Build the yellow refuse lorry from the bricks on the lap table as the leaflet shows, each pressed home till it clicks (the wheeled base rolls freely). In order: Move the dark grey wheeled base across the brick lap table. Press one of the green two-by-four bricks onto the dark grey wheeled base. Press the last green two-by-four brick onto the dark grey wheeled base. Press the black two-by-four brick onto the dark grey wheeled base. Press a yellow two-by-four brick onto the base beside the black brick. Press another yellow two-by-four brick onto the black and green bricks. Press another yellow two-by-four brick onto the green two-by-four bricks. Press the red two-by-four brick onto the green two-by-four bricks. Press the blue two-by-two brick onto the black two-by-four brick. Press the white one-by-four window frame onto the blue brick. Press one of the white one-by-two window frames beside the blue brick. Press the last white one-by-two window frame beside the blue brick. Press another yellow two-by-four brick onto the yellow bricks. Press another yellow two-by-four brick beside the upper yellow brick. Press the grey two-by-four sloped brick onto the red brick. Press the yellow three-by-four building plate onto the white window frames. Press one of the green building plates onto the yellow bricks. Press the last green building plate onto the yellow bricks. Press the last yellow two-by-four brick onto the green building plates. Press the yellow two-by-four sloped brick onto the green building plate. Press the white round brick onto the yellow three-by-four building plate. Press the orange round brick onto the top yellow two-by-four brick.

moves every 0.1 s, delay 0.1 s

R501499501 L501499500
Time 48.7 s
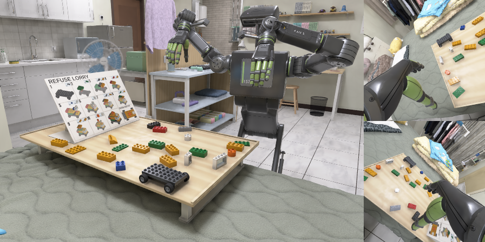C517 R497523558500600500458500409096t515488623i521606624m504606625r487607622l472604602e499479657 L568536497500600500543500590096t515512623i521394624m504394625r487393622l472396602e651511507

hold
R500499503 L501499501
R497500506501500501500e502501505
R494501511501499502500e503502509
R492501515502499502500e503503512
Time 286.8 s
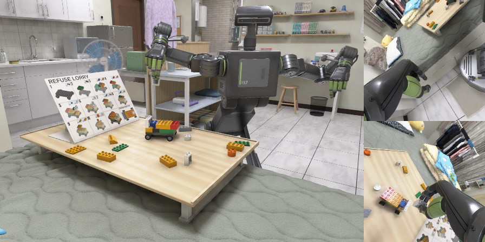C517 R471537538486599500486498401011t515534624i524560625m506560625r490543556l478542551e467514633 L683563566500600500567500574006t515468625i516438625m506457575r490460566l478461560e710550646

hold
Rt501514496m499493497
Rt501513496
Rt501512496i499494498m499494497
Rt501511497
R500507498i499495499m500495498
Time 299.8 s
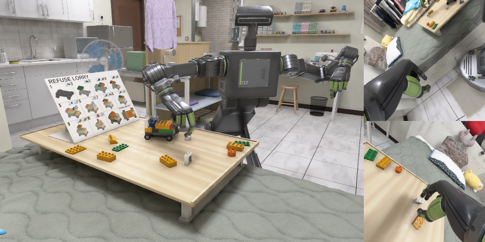C517 R499579468501600500582500443032t515524624i524570625m506570625r490541566l478539559e465537554 L683563566500600500567500574006t515468625i516438625m506457575r490460566l478461560e710550646

R510516478499490500500
R505516488500495500500
R501509496
R500503500
R500499501499500500500
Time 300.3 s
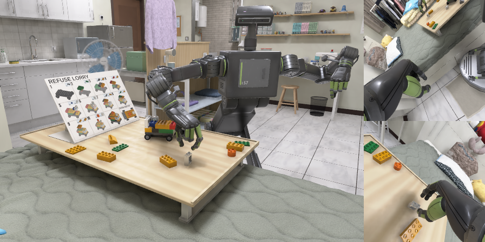C517 R503586459500600500589500455032t515524624i524570625m506570625r490541566l478539559e475540541 L683563565500600500567500574006t515468625i516438625m506457575r490460566l478461560e710550646

R500499500
hold
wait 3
R500499501
hold
R500499501
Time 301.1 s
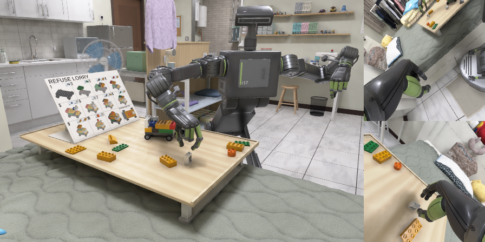C517 R503586460500600500589500455032t515524624i524570625m506570625r490541566l478539559e474540541 L683563565500600500567500574006t515468625i516438625m506457575r490460566l478461560e710550646

hold
hold
R500509502
R500519503
R500521502
R500516501
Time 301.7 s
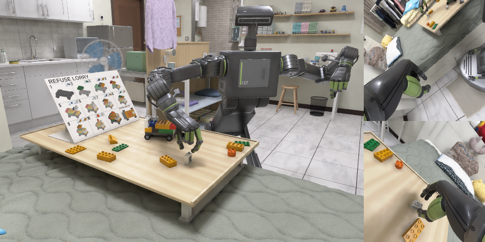C517 R503590460500600500589500455032t515524624i524570625m506570625r490541566l478539559e474542542 L683563565500600500567500574006t515468625i516438625m506457575r490460566l478461560e710550646

R500508500
R500502500
hold
Rt500506500i500494500m500494500
Rt501503500i500498500m500499500
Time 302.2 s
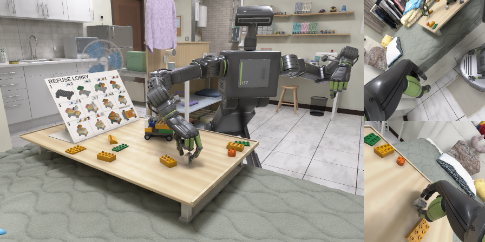C517 R503595461500600499589500455031t515524624i524570625m506570625r490541566l478539559e474543542 L683563565500600500567500574006t515468625i516438625m506457575r490460566l478461560e710550646

Rt501513497i499494499m500494498r500500498l500500499
Rt500504500i500495500m500495500r500499500l501500500
Ri500496500m500496500
Rt499499501i500497500m500497501r500500501l500500501
Rt500502500i500497500m500497500
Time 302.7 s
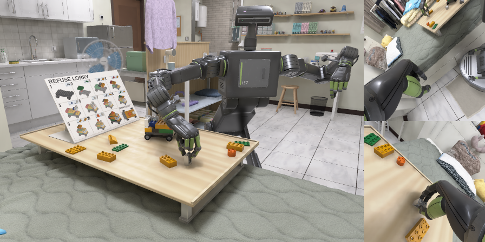C517 R503595461500600500589500455016t515532624i524562625m506563625r490540566l479539559e474543542 L683563565500600500567500574006t515468625i516438625m506457575r490460566l478461560e710550646

Rt501511497i499494499m500495498r500501499l500500499
Rt503523491i498489496m499489495r500500497l500500497
Rt503529487i498485494m499486493l501500497
Rt503526489i498486494m499488494r500500497l501501497
Rr500500497
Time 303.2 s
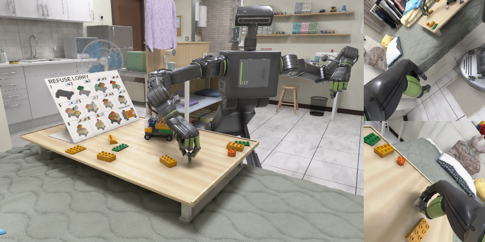C517 R503595461500600500589500455010t515535623i524560625m506560624r490540563l479539557e474543542 L683563565500600500567500574006t515468625i516438625m506457575r490460566l478461560e710550646

Rt502523490i498487495m500488495r500500497l500500498
Rt502522492i498488496m500489496r500500497l500500498
Rt502520492i498489496m500490496r500500497l500500498
R500497501t502517494i498490497m500491496l500501498
R498489505500502500500t501515495i499491497m500492496r499501498l500501498
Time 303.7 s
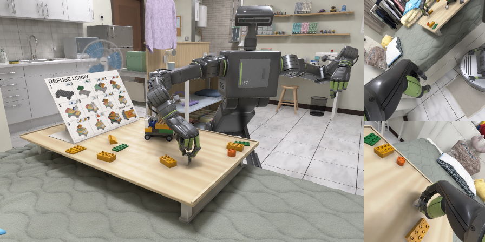C517 R503595461500600500589500455010t515535623i523560625m506560625r491540559l479540553e474543542 L683563565500600500567500574006t515468625i516438625m506457575r490460566l478461560e710550646

R494479510500506500500t501513496i499492498m500493497
R489475518499511501500t501512496i499493497m500494497r500501498l500501499
R485475526498515501500t501512496i499494498m500495498r500501499l500501499
R483480530498517501500t501511496i499495498
R483485530499517500500t501513496i499494498m499494498r500502499
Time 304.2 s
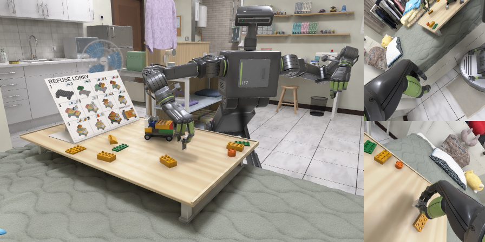C517 R497584470499600498579500439011t515534624i524560625m507560625r490541557l478542551e465539554 L683563565500600500567500574006t515468625i516438625m506457575r490460566l478461560e710550646

R484486529499517500500t501515495i498493498m499493497
R484487528498517501500t502517494i498492497m499492496
R484487528498518502500
R484487529499518501500i499490497m500491497
R484487529500517501500t502519494m500491497
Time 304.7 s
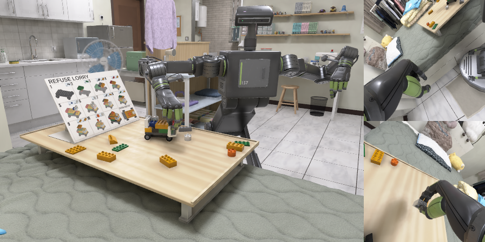C517 R488577486495600495555498416011t515534624i523560625m506560624r490543556l478542551e456531577 L683563566500600500567500574006t515468625i516438625m506457575r490460566l478461560e710550646

R483488528500517501500t502519493m499491496
R483487528499517502500t502518494m499491496e499491535
R484487528499517502500t502515495i498492497m499493497e500494537
R484488528500517502500t501512496i499493497m500494497
R484488528500517502500t501511497i499494498m500495498
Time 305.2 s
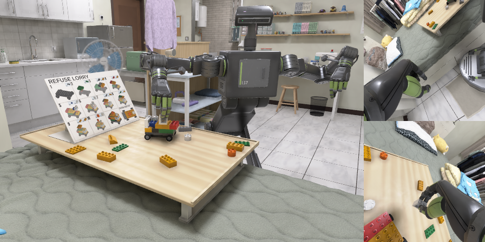C517 R479570503491599495525497403011t515534624i523559625m506560625r490543556l478542551e455526598 L683563566500600500567500574006t515468625i516438625m506457575r490460566l478461560e710550646

R484488528500518502500t501510497
R484489527500517502500
R485494526500516502500i499495498
R486500523500515501500
R490507516500511501500
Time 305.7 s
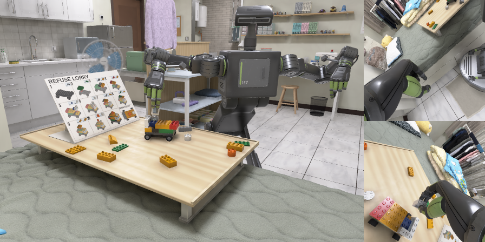C517 R470565518487599498493497400011t515534624i524559625m506560625r490543556l478542551e458521615 L683563566500600500567500574006t515468625i516438625m506457575r490460566l478461560e710550646

R494511509501506501500
R497507504t501512496i499494498
Rt502513496m500494497
R500500499500500500500i499493498
hold
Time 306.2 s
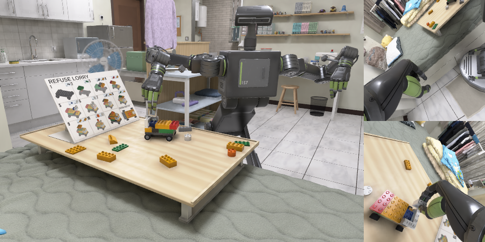C517 R468568523486599500485497401011t515534624i524560625m507560625r490543556l478542551e460519620 L683563566500600500567500574006t515468625i516438625m506457575r490460566l478461560e710550646

Rt501514496
hold
hold
Rt501512496m499494498
hold
